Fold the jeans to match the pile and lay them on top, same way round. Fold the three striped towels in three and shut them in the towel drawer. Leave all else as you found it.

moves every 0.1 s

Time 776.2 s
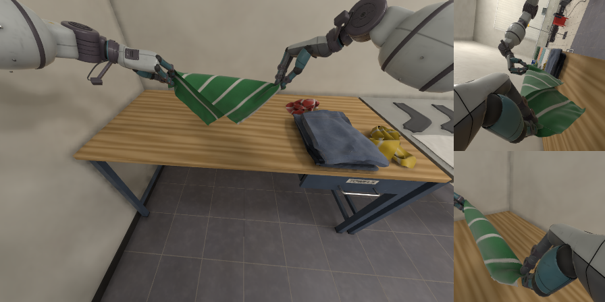C543 R551553401459590488455491589000t521547653i532563655m505559653e642532289 L442553409539570560408530525000t521452654i531439654m505442653e356493286 E505545

hold
hold
hold
hold
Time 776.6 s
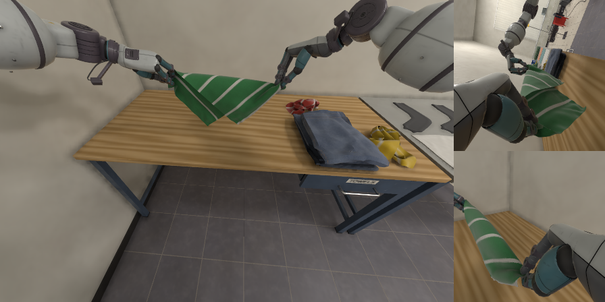C543 R551553401459590488455491589000t521547653i532563655m505559653e642532289 L442553409539570560408530525000t521452654i531439654m505442653e356493286 E505545

hold
hold
R501500493 L501500493499500501500e496502496
R503500485500500499500 L503500485498501501500e491506491
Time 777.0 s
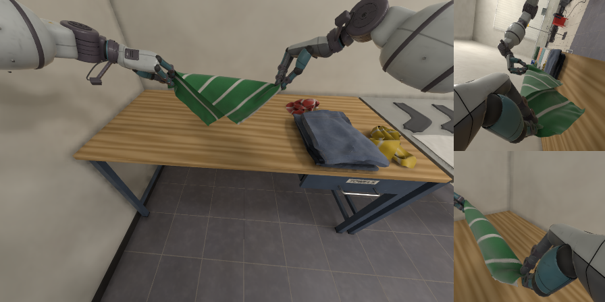C543 R551553400459590488455491589000t521547653i532563655m505559653e643532288 L442553407538571559408529525000t521452654i531439654m505442653e356493285 E505545

R504500475501499499500 L504499476497501502500e487508487
R505500469501498499500 L505499470496502502500e485509484
R505501467 L506499468496502502500e484511483
R505503468500499499500 L505502469496502503500e485513484
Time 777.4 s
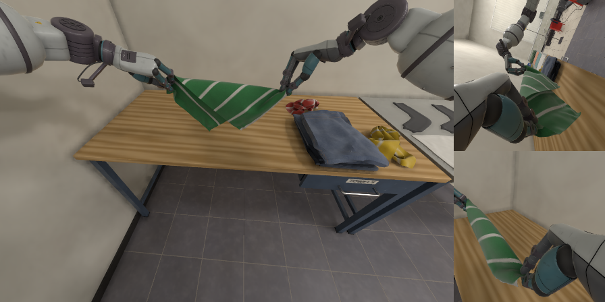C543 R553553387460591489454491588000t521547653i532563655m505558653e649532280 L445553395537575555407527526000t521452654i531439654m505442653e350497279 E505545

R504504470500498499500 L505503470496502503500e486515486
R504505470 L504504471495502502500e487514486
R504504471500498499500 L504504472495502502500e489513488
R504505471 L504504472495503503500e491511490
